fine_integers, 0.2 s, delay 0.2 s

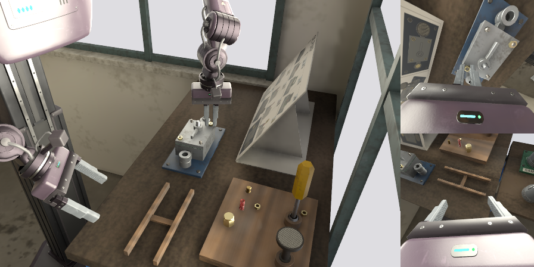R 329 -111 937, 52 44 -73, 64 -77 0, 98. L 342 309 899, 0 0 -100, -81 -59 0, 12. Base. Camera 788 -380 1463, -46 66 -60, 82 58 0
32854,-11076,93707,-25450,-9279,-10040,9834,34173,30927,89856,-27977,14276,-50,1195,0,0,0

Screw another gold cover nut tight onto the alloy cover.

32833,-11073,93712,-25443,-9274,-10046,9834,34064,31035,89792,-19449,24653,59,1,-1,2,0
